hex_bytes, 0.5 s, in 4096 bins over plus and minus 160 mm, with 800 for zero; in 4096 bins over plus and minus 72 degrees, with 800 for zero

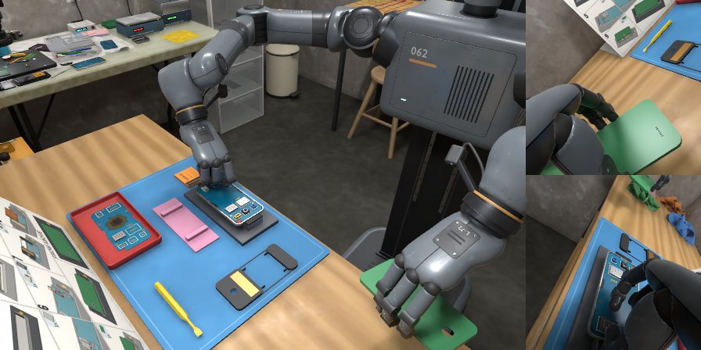R -101 515 647, -1 100 2, 50 2 -87, 6, tips 17 30 107, 25 60 109, 6 45 64, -14 43 57. L 199 444 310, 1 100 0, 89 -1 47, 68, tips 17 -6 124, 28 -90 125, 6 -90 125, -16 -90 121. Camera 1355, 0 61 79, 100 1 0

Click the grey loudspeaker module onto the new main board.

69BC9E7A77C8826BA4A307FF7328348108E18338007FE8688027E886380080080080080080075480080080080080080080080A80C800800800
